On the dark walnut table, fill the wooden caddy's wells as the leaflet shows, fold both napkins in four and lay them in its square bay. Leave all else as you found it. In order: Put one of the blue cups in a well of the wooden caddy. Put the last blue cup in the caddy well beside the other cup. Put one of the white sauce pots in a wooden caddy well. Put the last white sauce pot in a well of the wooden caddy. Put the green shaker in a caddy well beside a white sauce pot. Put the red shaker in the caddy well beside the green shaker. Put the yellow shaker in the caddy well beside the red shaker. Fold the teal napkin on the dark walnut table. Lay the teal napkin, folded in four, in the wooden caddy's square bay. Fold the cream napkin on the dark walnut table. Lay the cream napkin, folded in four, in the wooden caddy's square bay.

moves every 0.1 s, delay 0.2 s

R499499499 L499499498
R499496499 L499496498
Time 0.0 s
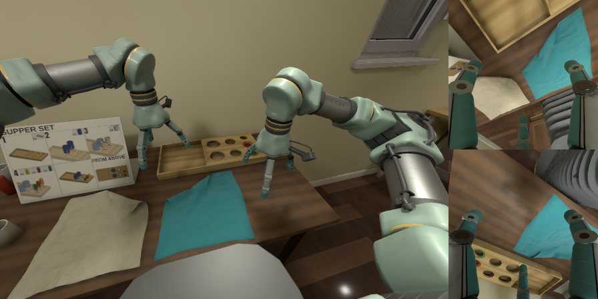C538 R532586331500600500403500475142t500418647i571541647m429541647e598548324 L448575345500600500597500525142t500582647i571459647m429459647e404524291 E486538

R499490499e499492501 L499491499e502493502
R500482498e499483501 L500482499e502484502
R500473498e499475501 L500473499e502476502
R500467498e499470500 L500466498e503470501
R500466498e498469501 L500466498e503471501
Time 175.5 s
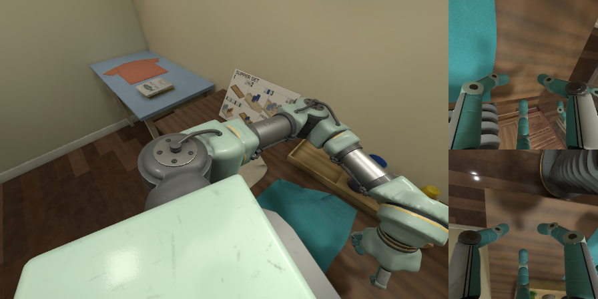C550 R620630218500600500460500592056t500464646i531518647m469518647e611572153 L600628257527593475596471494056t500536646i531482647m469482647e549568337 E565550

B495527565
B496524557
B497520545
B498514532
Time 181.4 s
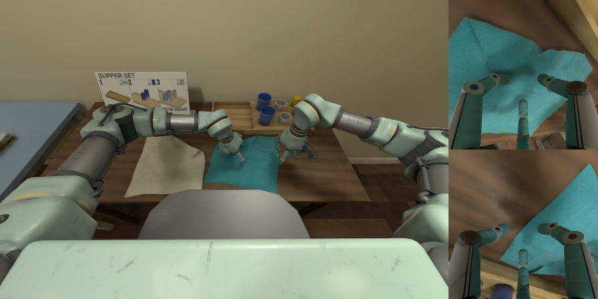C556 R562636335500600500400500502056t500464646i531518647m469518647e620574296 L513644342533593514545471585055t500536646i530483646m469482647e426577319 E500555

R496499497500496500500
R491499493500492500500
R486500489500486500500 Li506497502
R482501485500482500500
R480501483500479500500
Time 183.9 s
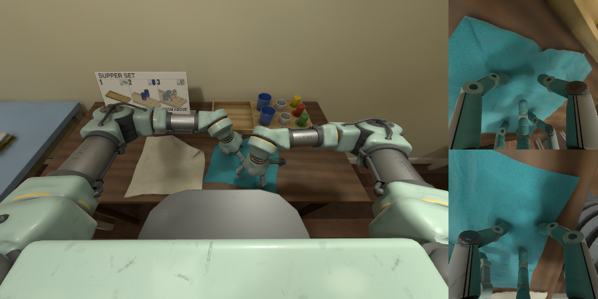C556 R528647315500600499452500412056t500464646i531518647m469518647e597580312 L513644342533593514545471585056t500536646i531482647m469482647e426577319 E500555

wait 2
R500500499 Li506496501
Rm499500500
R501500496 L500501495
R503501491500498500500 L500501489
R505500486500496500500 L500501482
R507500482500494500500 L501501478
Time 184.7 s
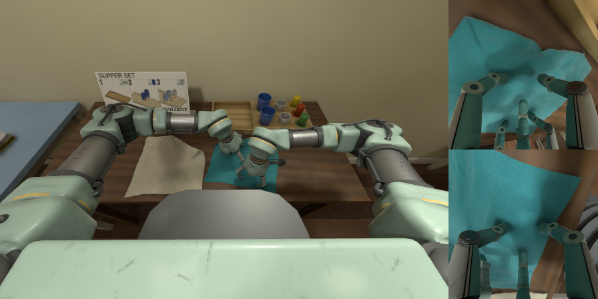C556 R528647315500600500452500412056t500464646i531518646m469518646e597581312 L513644342533593514545471584056t500536646i532483647m469482647e426577319 E500555

R507501481500493500500 L501501476
R507501481500493500500i502501501m500501501 L502501476i503494501
R506501484 L501501480
R504501489 Li502494501
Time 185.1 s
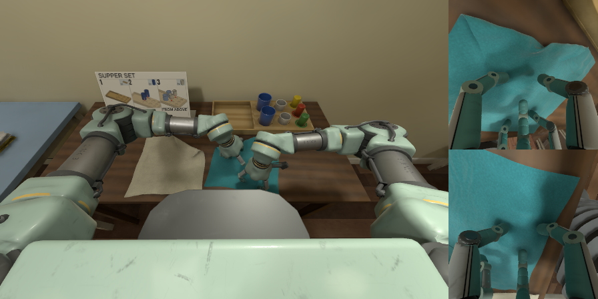C556 R530647310500600500458500409055t500464646i530517646m468517646e600581310 L514644336533593515545471584057t500536646i534483647m469482647e425578319 E500555

Ri503501501m501502500 L500502492i501495501
R501501496500499499500
Li501495501
Li501495501
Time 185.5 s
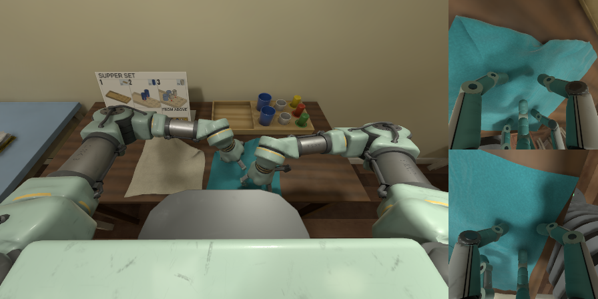C556 R531647307499600500461500408055t500464646i530517646m468518647e601581310 L514644333533593515545471584057t500536646i533482647m469482647e425578319 E500555

Ri504502501 Li501495501
L501500497i501495501
L500500498
L498500504i501495501
L495500510
L493500515
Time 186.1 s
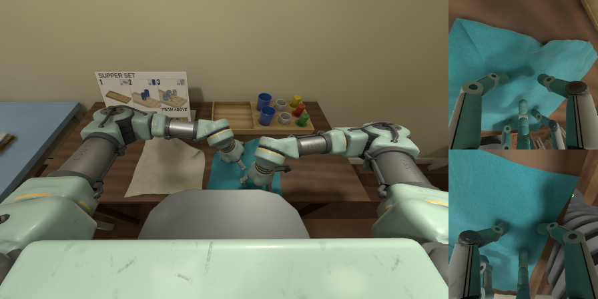C556 R531647307500600500462500408056t500464646i531518646m469518646e601581310 L514644332533593514545471584057t500536646i531481647m469482647e425578319 E500555

L491500518500500499500i504499501
L491500519
L491500520i505501501
Ri504502501 L491500519i506501501
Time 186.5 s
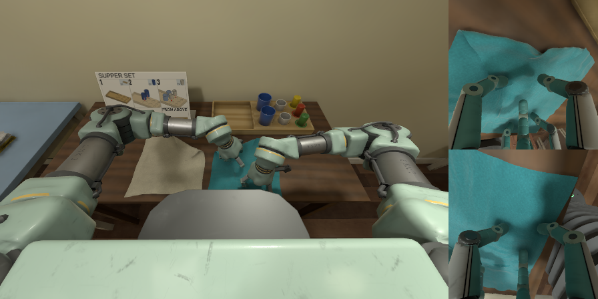C556 R531647307500600500462500408056t500464646i531518646m469518646e601581310 L512644337534593514545471585056t500536646i528478646m469482647e423578318 E500555

L491500519i506502501
Rm501501500 L491499519i507501501
L491499519i506501501
Rm501501501 L491500519i506500501
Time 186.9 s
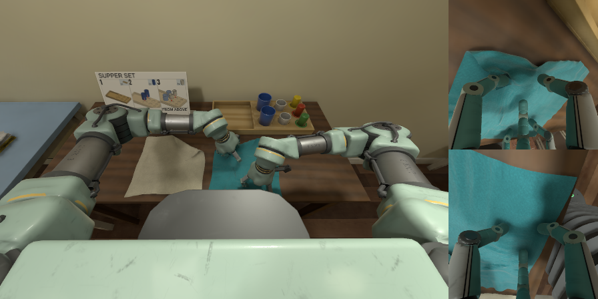C556 R531647307500600500462500408056t500464646i531518646m469518646e601581310 L509644344534593514545471585056t500536646i530481647m469482647e422577318 E500555

L491500519
L491500519
L491500519
Ri502501501 L491500519
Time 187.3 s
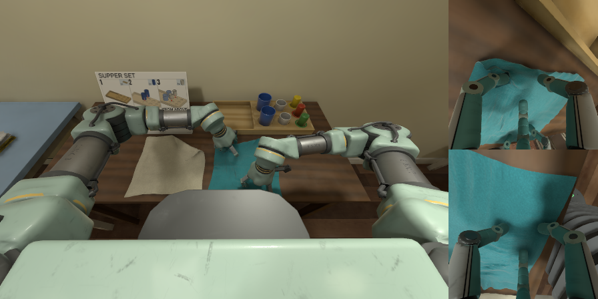C556 R531647307500600500462500408057t500464646i532518647m469518647e601580310 L506644351534593514545471585056t500536646i532482647m469482647e421576318 E500555

L491500519
L491500519i504500501
Rm500501500 L492499518
L494499513
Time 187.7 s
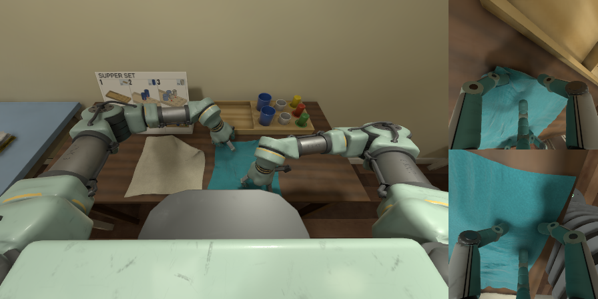C556 R531647307500600500462500408056t500464646i532518647m469518647e601580310 L503644356534593514545471585056t500536646i532482647m469482647e421575318 E500555

Ri501501501
hold
Li503499500
Rm500501500 L500500499
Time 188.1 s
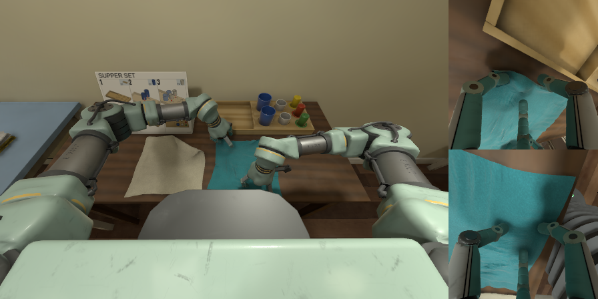C556 R531647307500600500462500408056t500464646i532518647m469518647e601580310 L501644360534593514545471585056t500536646i532483647m469482647e421575318 E500555

hold
Li502499500
R500498498 L500496499i502498501
R500494498 L500492499
R502486500500498500500 L499484497500501501500
R505478504500495500500i500500499m500499500 L498477495499501502500i499500500
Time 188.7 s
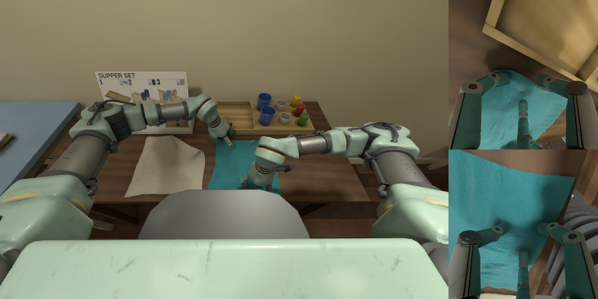C556 R532647307500600500462500408057t500464646i532519647m469519647e601580310 L501643360534593514545471585058t500536646i533481647m469482647e421575318 E500555

R511477511500490500500i499499499 L496478490499502505500
R517483517500484500500 L493485485498503507500i498501499
R522489523500480500500 L492492481497504510500
R525493526500477500500 L491496480496504511500
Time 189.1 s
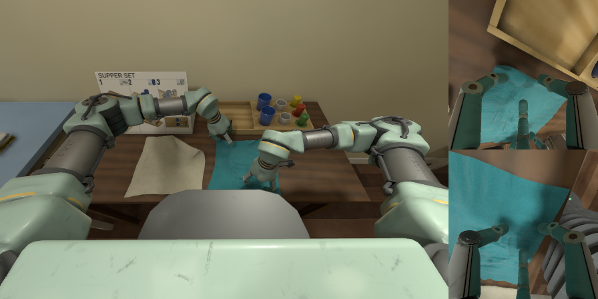C556 R535640311500600499474500404056t500464646i532518647m469518647e604574310 L500637357529595512548475584057t500536646i532482647m469482647e420569319 E500555

R525494526500476500500 L491497479496505511500i499500500
R526494526501476500500 L490497480497505511500
R525494526501476500500 L489497479497505511500
R525494526501476500500 L489497479497504511500
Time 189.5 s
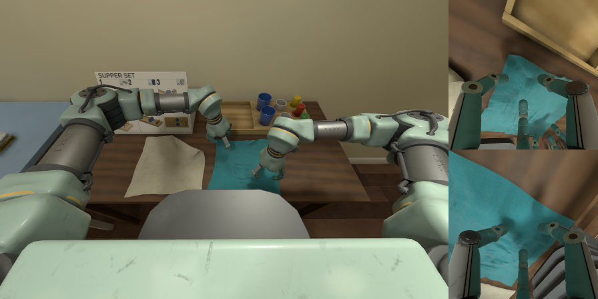C556 R543639318500600499497499400056t500464646i532518647m469518647e610567307 L497637351519598507555484582056t500536646i531482646m469482647e422564321 E500555

R525494526500476500500 L490498479496504511500
R525494525500477500500 L491498480496504511500
R521494521500481500500 L492498483497504510500
R515495516500485500500 L493498487498503507500
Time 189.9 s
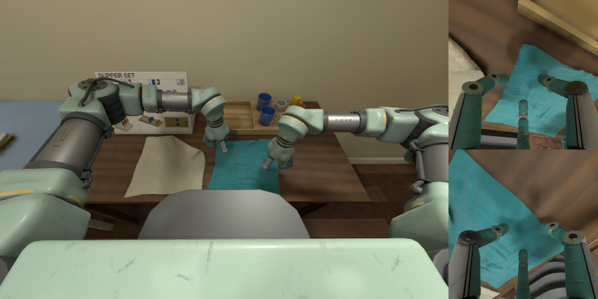C556 R551637328500600500524500403056t500464646i532518647m469518647e615562304 L493636345507600502560494580056t500536646i531482646m469482647e425560322 E500555

R509497509500491500500 L496498492499502504500
hold
hold
hold
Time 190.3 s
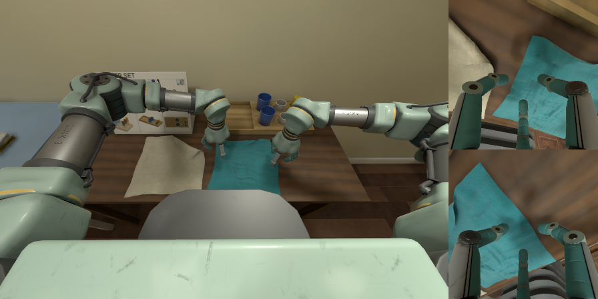C556 R555636332500600499536499407056t500464646i532518647m469518647e616560303 L492636342500600500562500578056t500536646i531482646m469482647e426558322 E500555

hold
R499502499501499499500 L499502498500499501500
R499506499 L499507496
R500514500501498498500 L499515494500498502500
R500521500500497497500 L499522494501497503500
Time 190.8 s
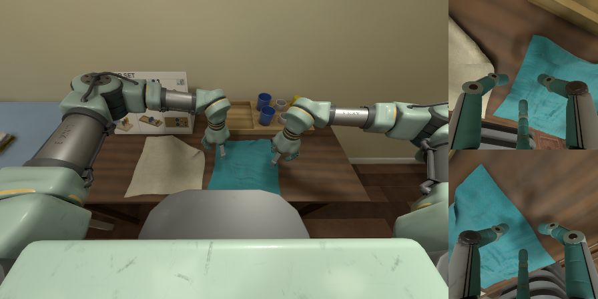C556 R555637332500600500537500407056t500464646i532518647m469518647e616560303 L492637341500600500562500579056t500536646i531482646m469482647e427558323 E500555

R500523500 L499524495
R500521500500498498500 L499521497
R500515499 L499515497500499500500
R499510499 L499509498
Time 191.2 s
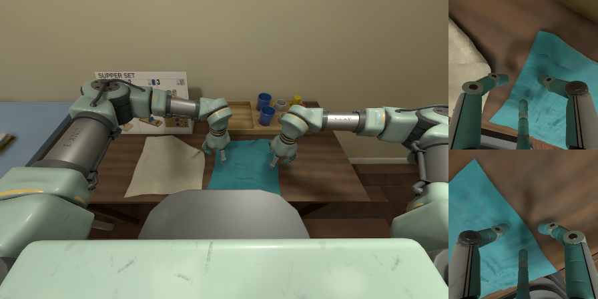C556 R555645332503600500540499408056t500464646i532518647m469518647e614564304 L492645340497600500560502580056t500536646i531482646m469482647e429563322 E500555

L499505498
L499502499
hold
hold
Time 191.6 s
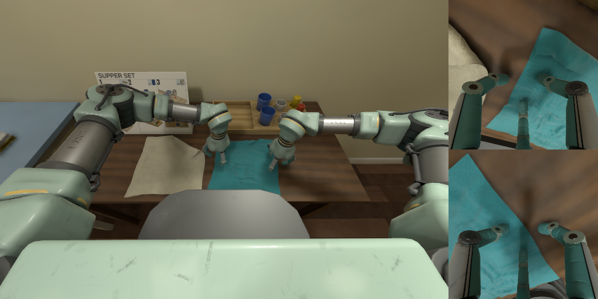C556 R555647333503600500540499408056t500464646i532518647m469518646e614565304 L492647340497600500559501580056t500536646i531482646m469482646e429565323 E500555

hold
R500501499 L499502499
Rm499500500
R500502499
Rm499500501 Lm499500501
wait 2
Rm498500501
Lt500501501
Rt500504500i495498500m503498501 L499503499t500496500i496503500m503502500
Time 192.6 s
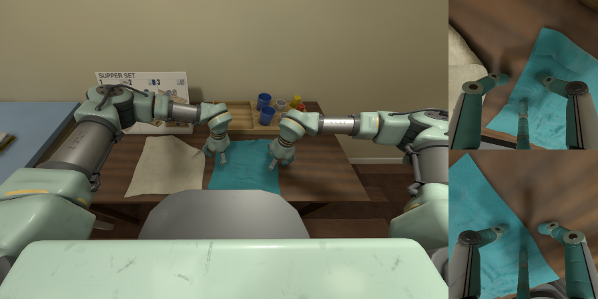C556 R555647333503600500540499408056t500464646i532518647m469518646e614566304 L492647340498600500559501580056t500536646i531482646m469482646e429565323 E500555

R499501499 Lm504502500
R498502499t500504500i495497500 L500502499t500495500
R498502500t500504500i496497500m504497500 L500502499t500496500i496502500m503502500
R498501500t500504500i496497500 L500502499t500496500i496502500m503503500
R498501500t500504500i495497500m503497500 L501502499t500496500i496502500
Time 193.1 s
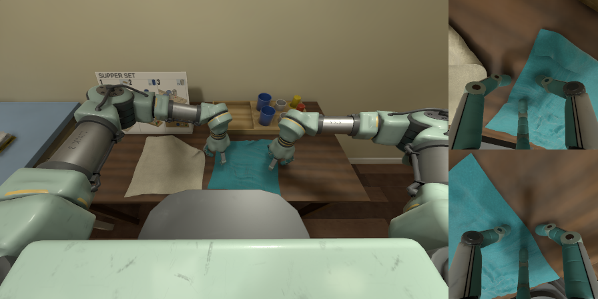C556 R555647333503600500540499408047t500469646i526515647m472517646e614566305 L492647340498600501559501580047t500531646i527485646m473483646e429565323 E500555

R498502499t500504501i495497500m503497501 L501502498t500496500i496502500m503502500
R498502499t500504501i495497500 Lt500496500i496502500m503502500
R498502498t500504500i495497500m503497501 L501502498t500496501i496502500m502502501
R498502498t500505500i495497500m503497500 L501503498i496502500m502502501
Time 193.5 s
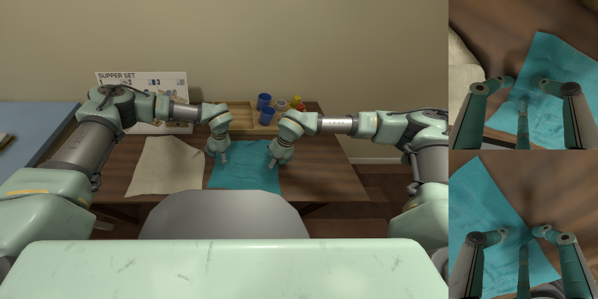C556 R554647333503600501540499408036t500474647i521512647m477515646e613566305 L493647340498600501559501580037t500526646i522487646m476485646e430565323 E500555

R498502498t500505500i495497500m503497500 Lt500496501i496502500m502502501
R498501499t500505500i495497500m503497501 L501503498t500496500i496502500m503503500
R498502499t500505500i495497500m503498501 L501502498t500495500i496502500m503503500
R497502499t500504500i495497499m503498500 L501502497t500496500i496503500m503503500
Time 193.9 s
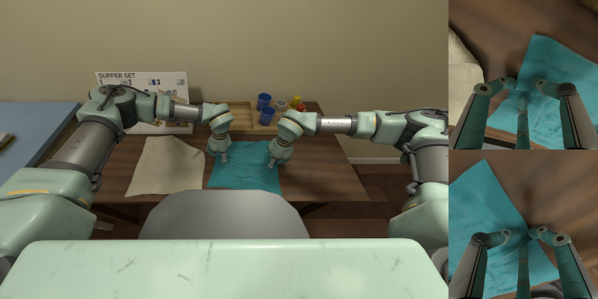C556 R554647333503600501540500408024t500480646i515508647m481512646e613566305 L493647340498600501559501580028t500521646i518490646m480487646e431565323 E500555

Rt500504500i495497499m503497500 Lt500496501i496503500m503502501
R498502498t500504501i495497500m503497501 L501502498t500496501i496503500m503502501
R498501498t500504501 L501503498t500496501i496502500m503502501
R497502498t500504501i496498500m503498501 L501503498t500496500i496502500m504503500
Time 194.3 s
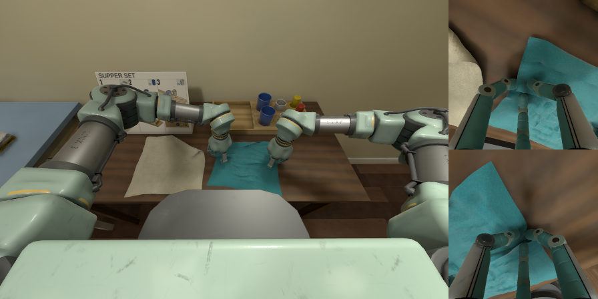C556 R553647334503600501540500408012t500486646i510505647m485509646e612566306 L494647340497600501559501580017t500515646i513493647m484490646e431565323 E500555

Rt500505500i495497500m504497500 L501503498t500495500i495503500m504503500
R497502499t500505500i495497499m504497500 L501502498t500496500i495503500m503503500
Rt500501500i494496499m504497500 Lt500496500i495503499m503503500
R497503498i497498498m505496499 L501503498t500495500i495503499m504503500
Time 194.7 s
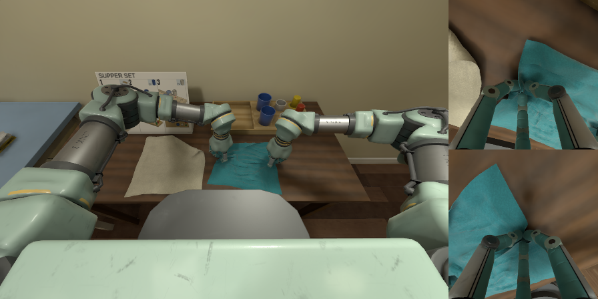C556 R553647334503600501540499408006t500490647i508505648m489507647e612566306 L495647340497600501559501580007t500509646i509494647m488492646e432565323 E500555

R497503498m505496499 L501503498t500499500i494504499m504504500
R497502499i497498498m506496499 Li498502499m505504500
Rt500505498i492496496m505497497 L500503498t500493496i490506494m508506495
Rt500511494i485492491m511493492 Lt500486493i483510489m514509490
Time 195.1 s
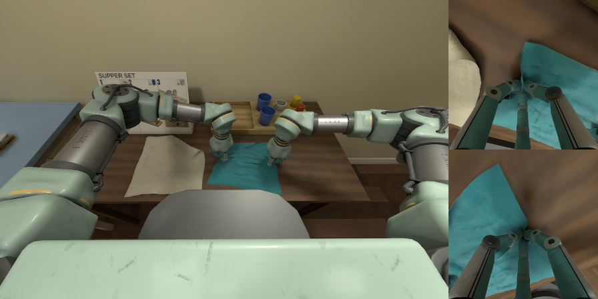C556 R552647334503600501540499408004t500490647i508504648m492505647e611566307 L495647340497600501559501580006t500509648i509495648m490493648e432565323 E500555

R500502499t500516491i478488485m517489487 L499502499t500482490i477513484m519512486
Rt500517490i477487484m519489486
Rt500516491
hold
